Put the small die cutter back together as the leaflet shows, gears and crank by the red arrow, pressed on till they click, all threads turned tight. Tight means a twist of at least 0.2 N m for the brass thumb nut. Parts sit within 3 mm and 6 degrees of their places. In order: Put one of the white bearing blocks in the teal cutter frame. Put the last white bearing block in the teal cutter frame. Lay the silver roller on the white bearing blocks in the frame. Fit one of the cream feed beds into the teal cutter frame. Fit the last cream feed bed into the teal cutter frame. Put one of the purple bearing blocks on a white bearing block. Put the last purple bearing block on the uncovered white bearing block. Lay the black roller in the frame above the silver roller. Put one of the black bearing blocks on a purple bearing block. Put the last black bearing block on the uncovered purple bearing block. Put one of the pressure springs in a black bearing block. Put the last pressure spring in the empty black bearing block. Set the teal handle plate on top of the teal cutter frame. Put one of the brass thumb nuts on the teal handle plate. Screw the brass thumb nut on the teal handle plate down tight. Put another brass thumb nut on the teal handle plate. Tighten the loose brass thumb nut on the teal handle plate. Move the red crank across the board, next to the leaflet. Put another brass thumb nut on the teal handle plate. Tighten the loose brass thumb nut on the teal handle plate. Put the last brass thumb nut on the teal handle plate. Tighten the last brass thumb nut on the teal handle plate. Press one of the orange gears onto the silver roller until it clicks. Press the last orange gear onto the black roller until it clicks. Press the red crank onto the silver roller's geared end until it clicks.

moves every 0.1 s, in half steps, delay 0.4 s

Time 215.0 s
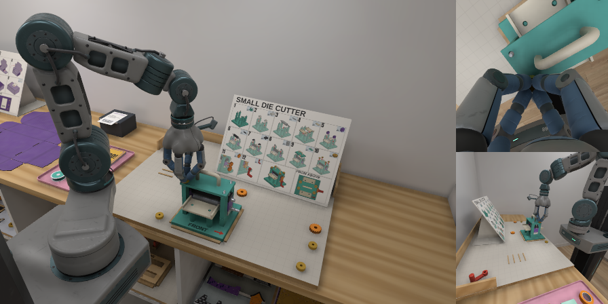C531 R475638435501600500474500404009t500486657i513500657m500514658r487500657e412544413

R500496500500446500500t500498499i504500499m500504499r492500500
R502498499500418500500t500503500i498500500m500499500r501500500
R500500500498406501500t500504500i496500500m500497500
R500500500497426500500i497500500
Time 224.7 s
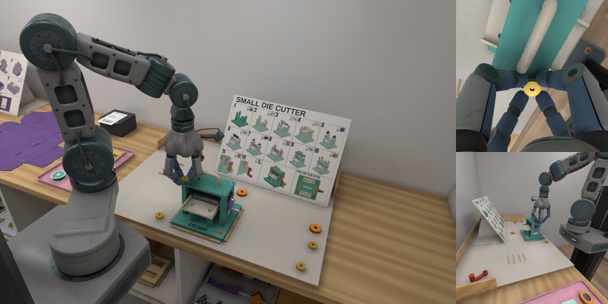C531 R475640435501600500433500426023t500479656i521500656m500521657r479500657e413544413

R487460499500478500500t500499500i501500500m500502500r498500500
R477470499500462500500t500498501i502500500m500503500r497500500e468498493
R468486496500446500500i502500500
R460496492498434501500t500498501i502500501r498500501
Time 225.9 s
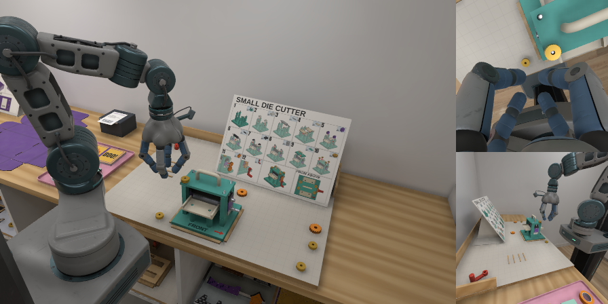C531 R461631434501600500507500400031t500476657i525500657m500525658r475500658e397545407

R498622501e573496519
R499612498e572510522
R499584498e554514518
R500550500e531512510
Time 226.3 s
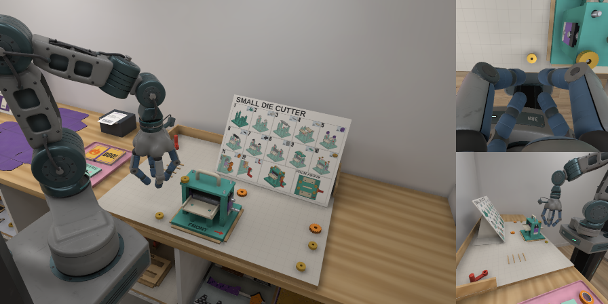C531 R454642432500600500542500409031t500475657i525500658m500525658r475500658e395544405

hold
R500504500
hold
R502500499500500500500
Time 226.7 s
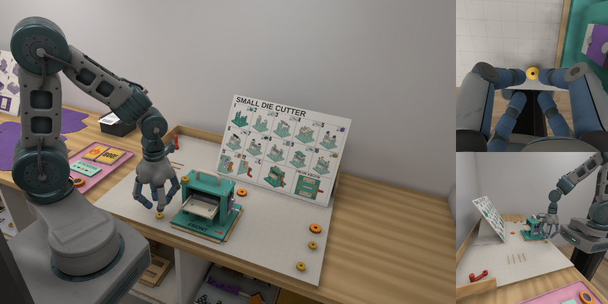C531 R454663432499600500543500410031t500475657i525500658m500525658r475500658e410545410

hold
hold
R500518500
R500534500
R502538499
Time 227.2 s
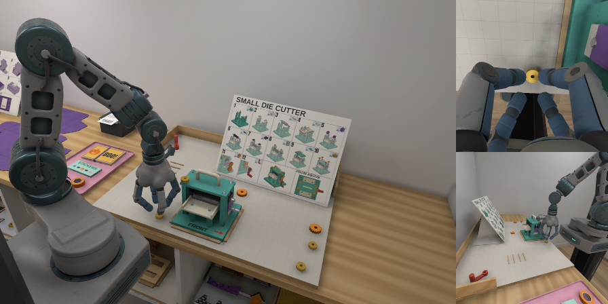C531 R454664432500600500543500410031t500475657i525500658m500525658r475500658e411546410

R502530499
R500524500
R500520500
R500512500
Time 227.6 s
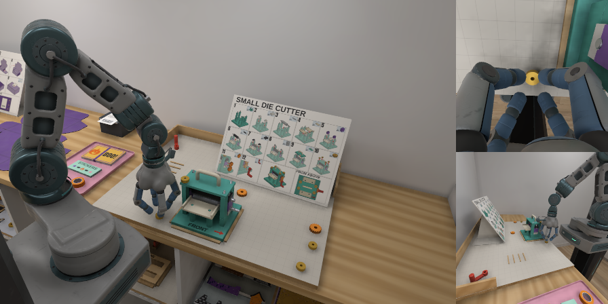C531 R454668432500600500543500410031t500475657i525500658m500525658r475500658e414547412

hold
Rt500504500i495500500m500495500r505500500
hold
Rt500504500i495500500m500494500r506500500
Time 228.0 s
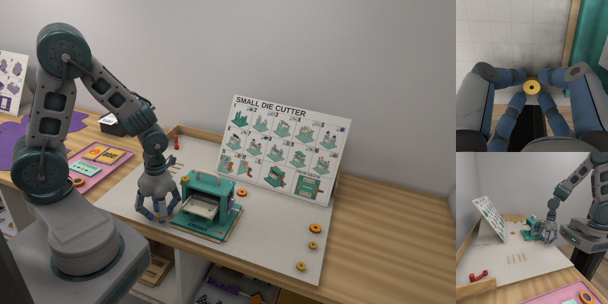C531 R454673432500600500543500409031t500475657i525500658m500525658r475500658e419548414

Ri498500500m500496499r503500499
Rt500503498i494500497m500492496r506500497
Rt500507496i487500493m500485493r512500493
Rt500511494i482500490m500481490r518500490
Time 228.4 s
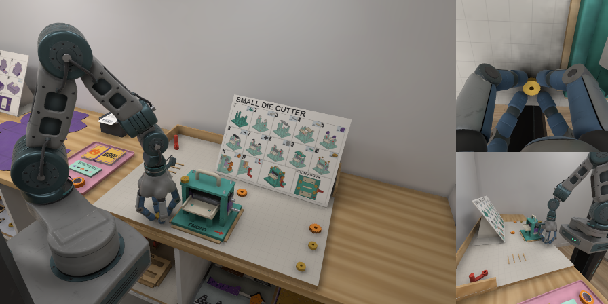C531 R455673432500600500542500409026t500479657i521500658m500523658r478500658e419548414

Ri483500491m500484492r517500491
Rt500509496r516500492
R500492500
R500482500
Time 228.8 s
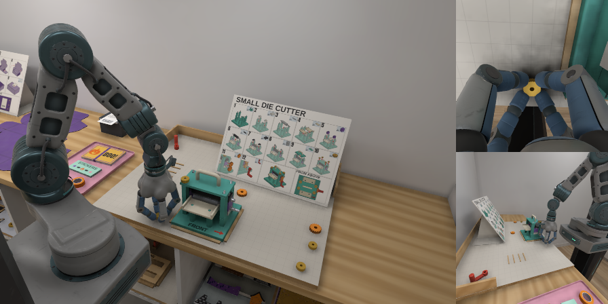C531 R455674432500600500543500410019t500481656i519500657m500519656r481500656e419548414

R500468500
R500460500
R500460500
R500470500
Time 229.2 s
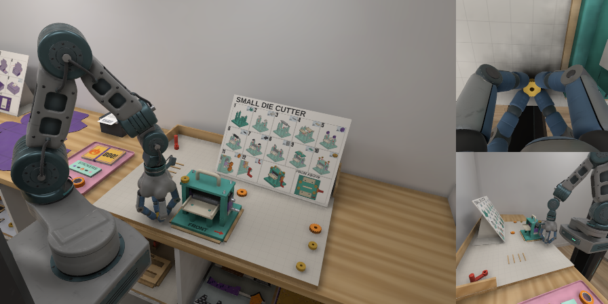C531 R454673432500600500543500410018t500481656i519500656m500519656r481500656e419548414

R500484500
R500494500
hold
hold
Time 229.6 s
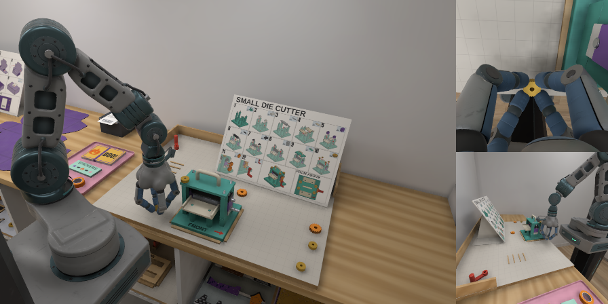C531 R454665432500600500543500410018t500481656i519500656m500519656r481500656e412546411

R502478499
R502454499
R500424500
R501402502
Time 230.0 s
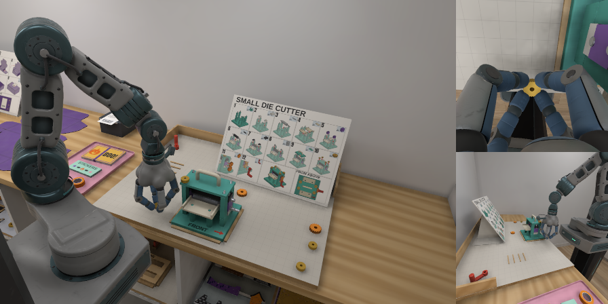C531 R454664432500600500543500410018t500481656i519500656m500519656r481500656e411545410

R504386502
R512388506498506501500
R543418526498522501500i483499491r516499492
R575454547498540501500i483499491r516499492
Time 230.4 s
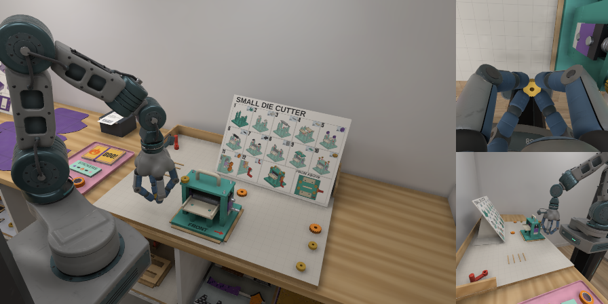C531 R454652432500600500543500410018t500481656i519500656m500519656r481500656e404544407

R599482559498550501500i483499491r516499492
R599498560499550498500i483499491r516499492
R574514545500540497500i483498491r516498492
R548526530502526499500i483498491r516498492
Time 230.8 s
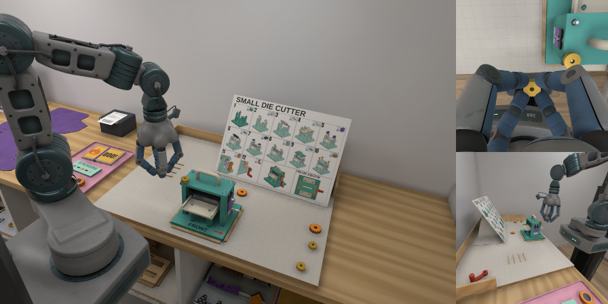C531 R460632436501600500533500406018t500481656i519500656m500519656r481500656e397543404

R525528514502512499500i483498491r516498492
R509526506502504499500i483498491r516498492
R500516500i483498491r516498492
Ri483498491r516498492
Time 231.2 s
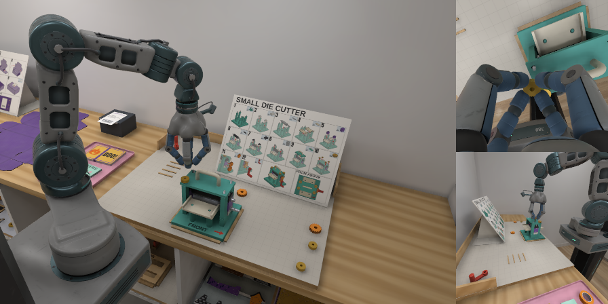C531 R476632446501600498504498400018t500481656i519500656m500519656r481500656e415544415

Ri483498491r516498492
Ri483498491r516498492
Ri483498491r516498492
R500502500i483498491r516498492
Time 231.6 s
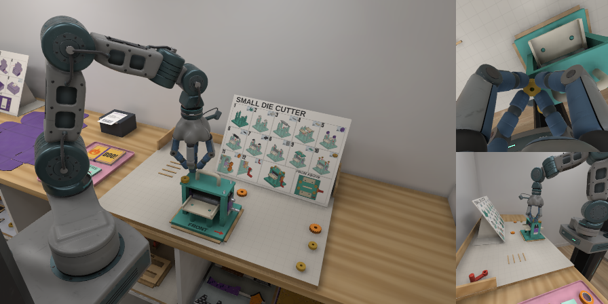C531 R479637447501600499499499400018t500481656i519500656m500519656r481500656e419545417

R500504500i483498491r516498492
R500508500i483498491r516498492
R500508500i483498491r515498492
R500508500i483498491r515498492
Ri483498491r515498492
Ri483497491r515497492
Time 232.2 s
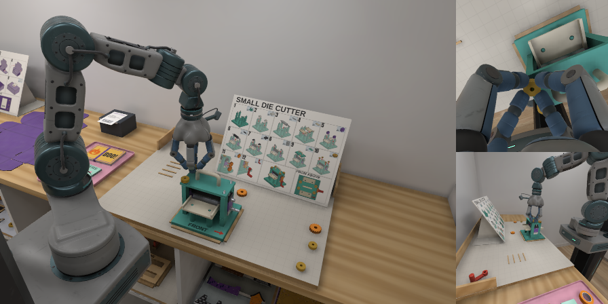C531 R479638447501600499499499400018t500481656i519500656m500519656r481500656e419545417

Ri483497491r515497492
Ri483497491r515497492
Ri483497491r515497492
R499500498i483497491r515497492
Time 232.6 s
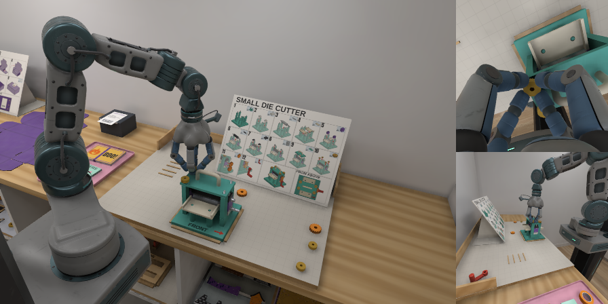C531 R479639447501600499499499400018t500481656i519500656m500519656r481500656e420545417

R499502498500506500500i483497491r515497493
R499502498500532500500i483497491r515497493
R500502500500560500500i483497491r515497493e498506497
R500502500502574499500i483497491r515497493
R497502500502572499500t500507497i487498494m500489495r512498495
R500502500500548500500t500502499i495499498m500496498r504499498
Rt500499500i501500500m500501500r499500500
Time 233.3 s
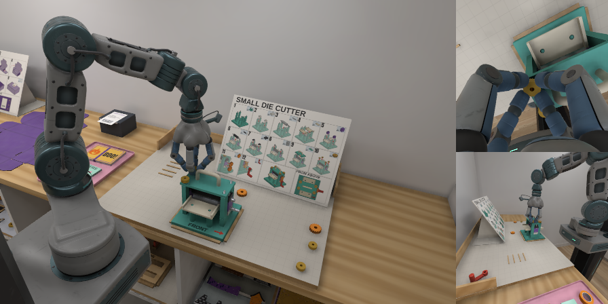C531 R479639447501600499490499400018t500481656i519500656m500519656r482500656e420545417

Rt500497500i503500500m500503500r497500500
hold
R500502500
hold
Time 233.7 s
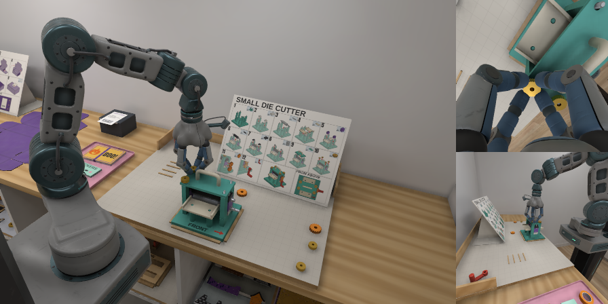C531 R479639447501600499447500415019t500481656i519500657m500519656r481500657e420546417

Ri501500500m500502500r498500500
R500500500t500498501i502500501m500502501
Rm500502501r498500501
Rt500498501i502500501m500502501r498500501
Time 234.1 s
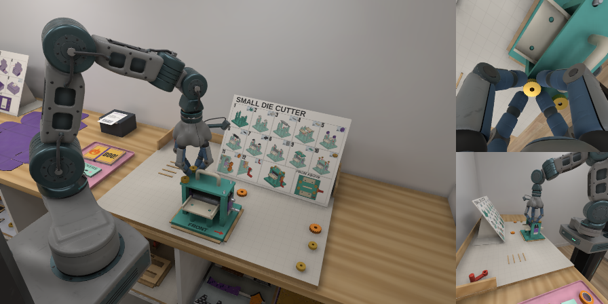C531 R479640447501600499446500416025t500478656i522500657m500522656r478500657e420546417

hold
R500490500i501500500
R500474500501500502500
R502470499501474502500t500510500i495500500m500490500r510500500
R502484499501428502500t500504500i496500499m500496499r504500499
R500496500500392500500t500507497i486500495m500487495r513500495
R500500500498378501500t500504500i495500500m500495500r505500500
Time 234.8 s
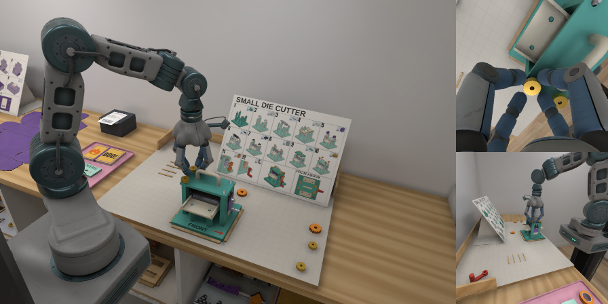C531 R479638447501600499446500416030t500476657i524500658m500524657r476500658e419546417

R499500498498378501500t500503501m500498501r503500501
R500502500500378500500i500500502m500500502r500500502
R500500500500378500500t500505497i492500496m500492496r508500496
R500500500500378500500t500514492i478500487m500478487r522500487
